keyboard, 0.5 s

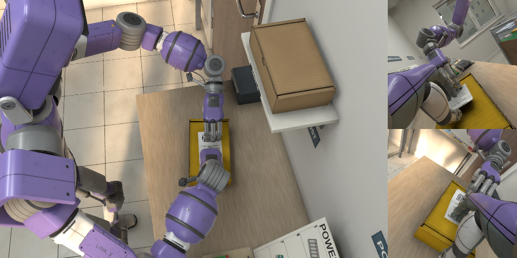R 23 1134 469, 1 100 -2, 1 2 100, 73, tips 15 2 125, 21 91 126, 4 90 125, -13 92 122. L 33 1122 592, 0 90 -44, 1 44 90, 26, tips 15 -24 124, 21 -65 126, 4 -65 125, -13 -66 121. Base. Camera 1214, -1 88 48, 100 2 0

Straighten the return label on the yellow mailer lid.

R> a1 z3 middle 1 0 0 L> r4 w27 i8 z19 thumb 0 8 0 index 0 -10 -1 middle 0 -10 0 ring 0 -10 0
